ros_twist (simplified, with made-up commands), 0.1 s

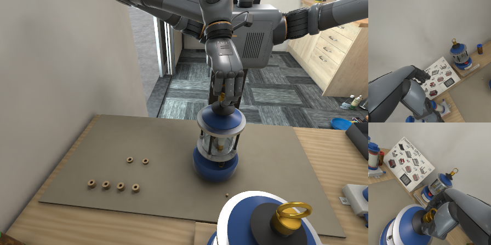R 548 -106 302, 0 -1 -100, 97 23 0, 28, tips 16 24 123, 26 69 125, 6 69 125, -13 40 66. L 541 200 500, -1 0 -100, -100 0 1, 96, tips 17 13 122, 29 -106 123, 6 -107 125, -18 -107 121. Base. Camera 952 -176 562, -75 -7 -66, -8 100 -2

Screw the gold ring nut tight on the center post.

right_twist: {linear: {x: 0.005, y: -0.003, z: -0.003}, angular: {x: -0.01, y: 0.00, z: 1.78}}
right_gripper: {position: 0.028}
right_thumb: {thumb_x: 0.000, thumb_y: 0.000, thumb_z: 0.000}
right_index: {index_x: 0.000, index_y: 0.000, index_z: 0.000}
right_middle: {middle_x: 0.000, middle_y: 0.000, middle_z: 0.000}
right_ring: {ring_x: 0.000, ring_y: 0.000, ring_z: 0.000}
left_twist: {linear: {x: 0.000, y: 0.000, z: 0.000}, angular: {x: 0.00, y: 0.00, z: 0.00}}
left_gripper: {position: 0.096}
left_thumb: {thumb_x: 0.000, thumb_y: 0.000, thumb_z: 0.000}
left_index: {index_x: 0.000, index_y: 0.000, index_z: 0.000}
left_middle: {middle_x: 0.000, middle_y: 0.000, middle_z: 0.000}
left_ring: {ring_x: 0.000, ring_y: 0.000, ring_z: 0.000}
cmd_vel: {linear: {x: 0.000, y: 0.000}, angular: {z: 0.00}}
